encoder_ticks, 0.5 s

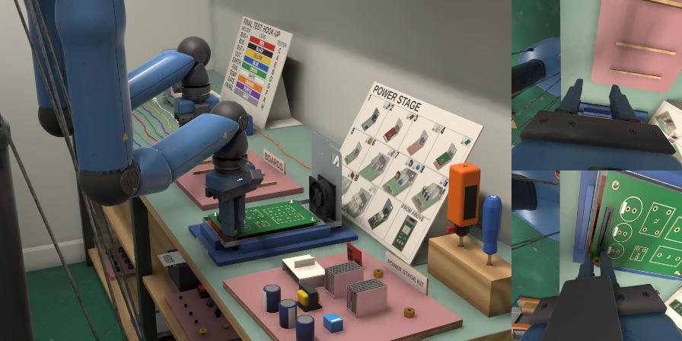R joints -33 -7 106 0 -99 -80, 343 -43 61, 0 0 -100, 92 40 0, 16. L joints 7 -8 122 0 -113 -97, 368 252 137, 0 0 -100, 100 0 0, 50. Torso joints 729. Base. Camera -138 -1462 704, 33 88 -33, 93 -36 -3
1670,1973,3255,2049,919,1137,16,2129,1953,3431,2047,759,944,50,729,0,0,2048

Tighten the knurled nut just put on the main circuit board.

1668,1973,3254,2046,919,1906,9,2128,1954,3431,2047,759,944,50,729,0,0,2048
